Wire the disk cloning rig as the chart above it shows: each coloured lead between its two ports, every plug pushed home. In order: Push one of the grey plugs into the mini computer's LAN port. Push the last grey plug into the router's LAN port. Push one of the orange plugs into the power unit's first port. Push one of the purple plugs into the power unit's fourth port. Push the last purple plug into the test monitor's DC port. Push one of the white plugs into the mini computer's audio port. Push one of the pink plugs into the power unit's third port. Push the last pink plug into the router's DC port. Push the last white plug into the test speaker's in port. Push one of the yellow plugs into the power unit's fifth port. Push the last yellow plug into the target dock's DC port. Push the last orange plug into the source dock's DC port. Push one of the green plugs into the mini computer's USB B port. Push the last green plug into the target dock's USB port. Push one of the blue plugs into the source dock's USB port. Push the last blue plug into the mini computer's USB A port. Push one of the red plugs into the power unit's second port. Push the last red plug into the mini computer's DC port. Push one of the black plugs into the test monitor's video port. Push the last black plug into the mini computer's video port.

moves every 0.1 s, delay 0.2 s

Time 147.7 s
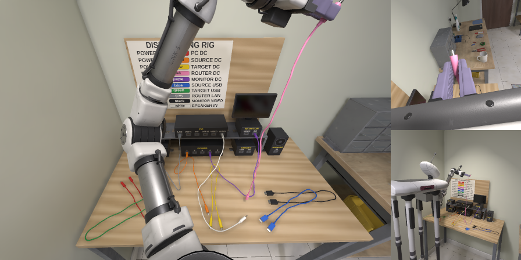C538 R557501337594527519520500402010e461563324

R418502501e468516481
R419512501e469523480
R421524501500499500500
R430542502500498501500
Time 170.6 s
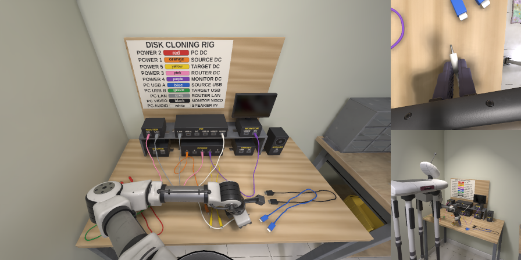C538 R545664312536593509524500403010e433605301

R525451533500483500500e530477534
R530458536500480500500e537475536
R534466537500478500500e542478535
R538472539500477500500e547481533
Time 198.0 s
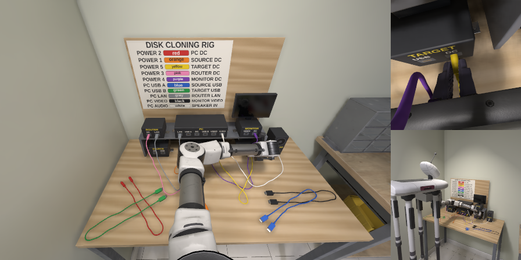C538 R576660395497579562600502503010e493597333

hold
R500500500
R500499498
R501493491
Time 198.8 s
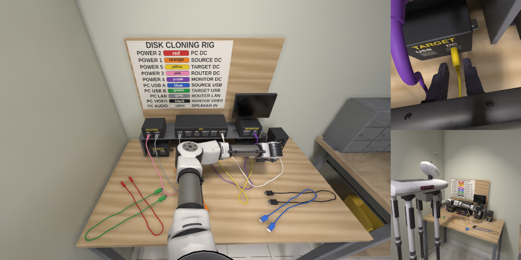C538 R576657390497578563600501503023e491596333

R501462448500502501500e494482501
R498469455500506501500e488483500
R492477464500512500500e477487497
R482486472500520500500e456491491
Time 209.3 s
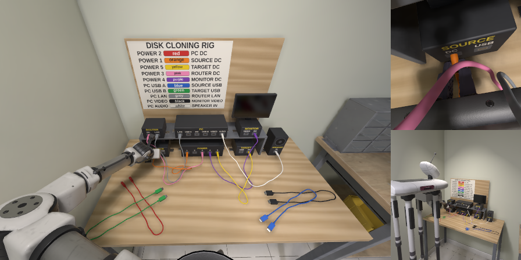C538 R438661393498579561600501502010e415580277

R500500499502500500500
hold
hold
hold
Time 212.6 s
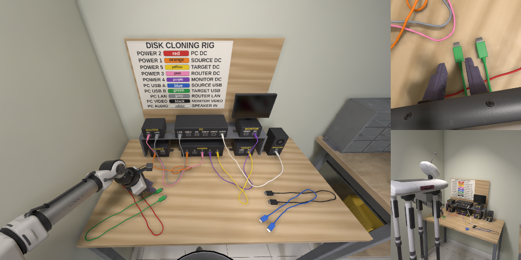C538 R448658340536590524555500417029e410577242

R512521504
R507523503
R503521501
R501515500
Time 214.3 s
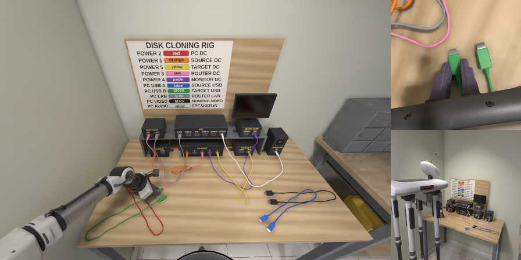C538 R452669341536591523555500416016e409583246

R509454501500495500500e502467498
R519448504500490500500e503461498
R529449508500484499500e505458503
R538455511500480498500
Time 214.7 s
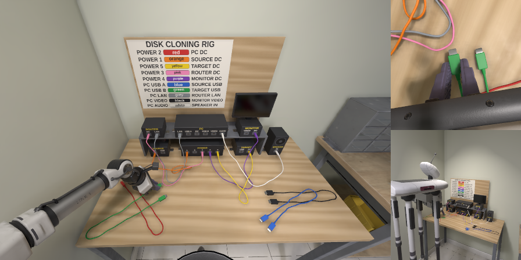C538 R453656342534591524557500418016e410574245

R543460513500478499500
R547466516500477499500e509472528
R549471518500476499500e507488535
R549476522500476498500e508499545
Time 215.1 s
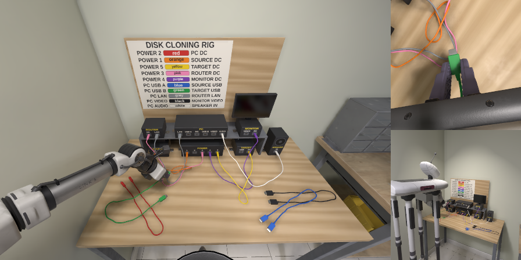C538 R467638346527590533576501435016e413558249

R549479525500476499500e510504554
R549482529500476499500e518500563
R548486532500476499500e525503568
R545490538501477500500e530507569
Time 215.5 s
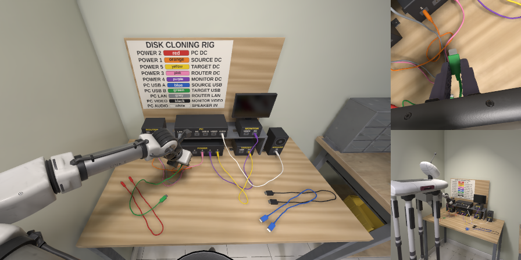C538 R484629354517590540592500460016e416555266

R541495543501480500500e536509566
R532499549501485500500e538503556
R522503550500491499500e533505543
R511505542e522508528
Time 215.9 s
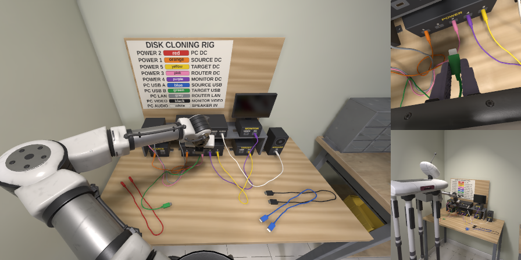C538 R504623370503590544600500494016e428557294

R503507530
R499504516501500500500
hold
hold
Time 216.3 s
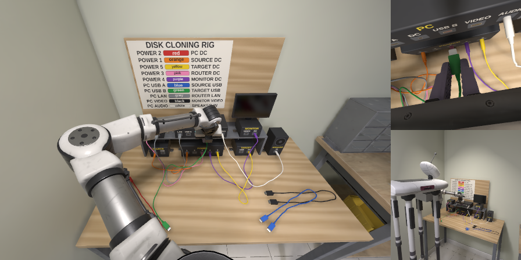C538 R511625386499590544600500502016e439560307

hold
hold
R499501505500500501500
R498501510
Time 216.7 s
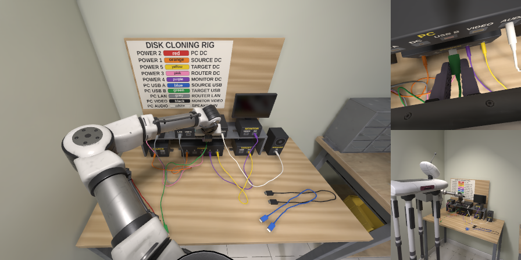C538 R510626388499589545600500502016e439560307

R499501511501500501500
R500500510
R500500508
R499500508
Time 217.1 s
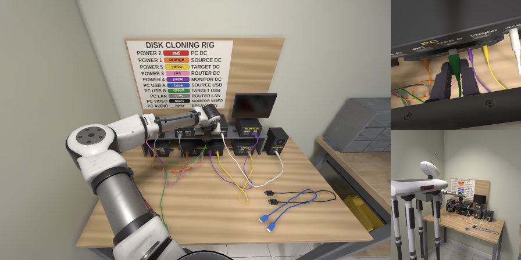C538 R510626390498589545600501502016e440561309

R500500508
R500500509
R500500510
R499500511
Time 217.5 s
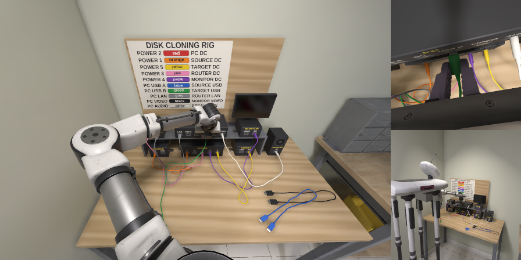C538 R510626393498589545600501502016e441562310

R499500510
hold
hold
R499500503e501495499
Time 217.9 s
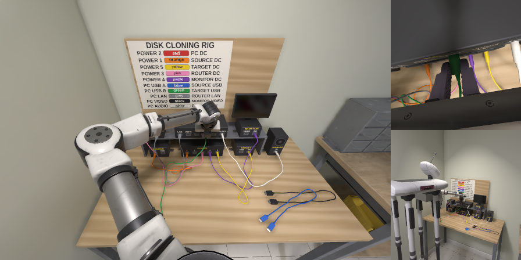C538 R510626395498590544600501502016e442562311

R499500500502500500512e499494497
R499500499e499497498
hold
R500500499
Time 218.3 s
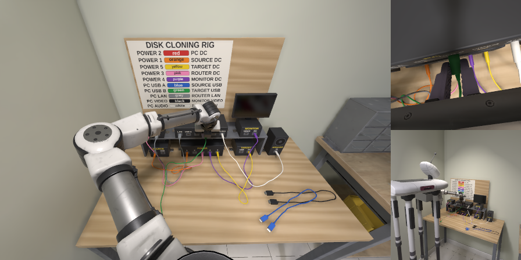C538 R510626395498589545600501501016e442561310

R501499498
R501493492
R500486484
R498484470500501500500
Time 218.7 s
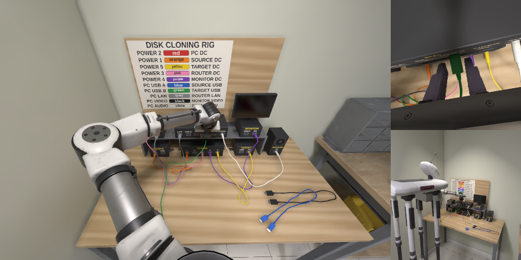C538 R510626394498589545600501502028e442561310

R495486459500504500500e481486475
R490490453501512500500e471490463
R486494452502520500500e464498454
R484498455502528500500e461509449
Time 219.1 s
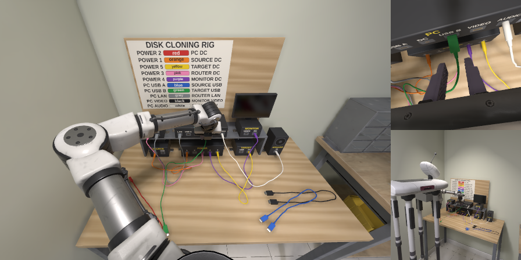C538 R509620384499589546600501500028e437557304

R484500461502533500500e464518449
R484503466502536499500e467525449
R483505469503537498500e472530450
R482506470503537498500
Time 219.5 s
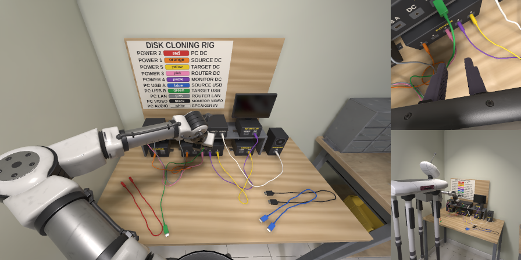C538 R504619368512588546596502471028e422559285

R481507471502536498500
R481508472502536498500
R481510473501536498500e492537476
R480511473501537498500e496532483
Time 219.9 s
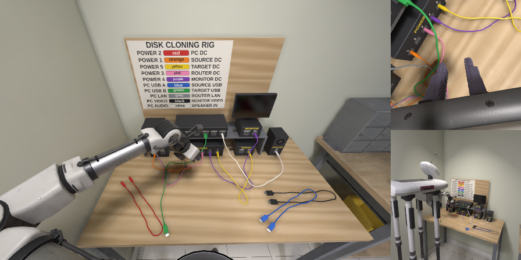C538 R497621354538586534565501424028e413572267

R480512474501537498500e499528490
R480513474501537498500e500527494
R480513475500537498500e501519500
R480516475500537498500e502515505
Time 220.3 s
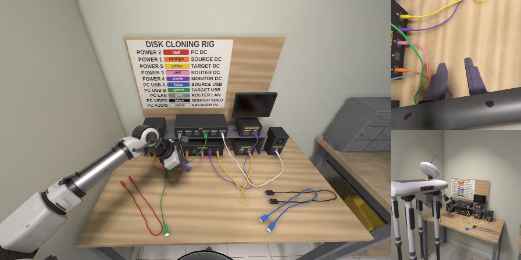C538 R489624343553584512521501402028e411585258

R479516477499537498500e503511511
R480517477499536499500e503508512
R480519477499536499500e504507515
R480520478499537499500e502495514
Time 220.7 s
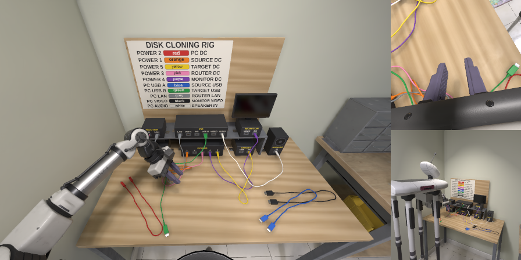C538 R482630334556582488477501403028e411593259

R480521478498537499500e501476517
R480523478498536500500e501462518
R480526477498534500500e502466516
R480532476499528500500e502477510
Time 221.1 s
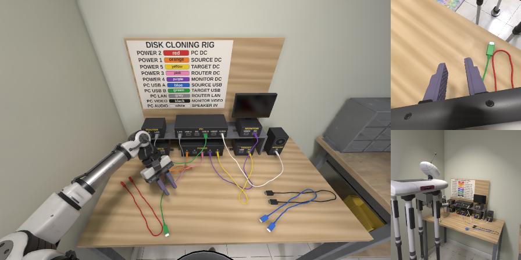C538 R473638323543580457428501430028e412591265

R481536477499522500500e500492503
R487533482500513500500
R494527488
R498515495500501500500
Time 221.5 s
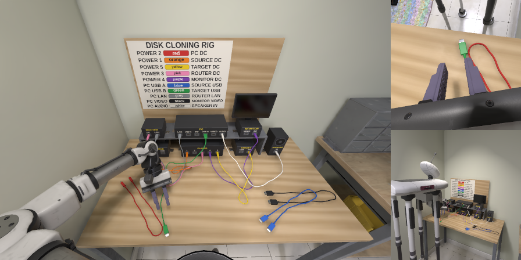C538 R464651314523578442407500464028e413582269

Re500501500
hold
hold
hold
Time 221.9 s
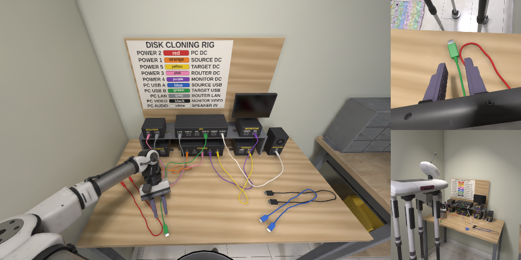C538 R463657311520578440405500469028e413585268

R504502492500498500500
R507504483500497500500
R511508476500495500500
R512510475500493500500e496502480
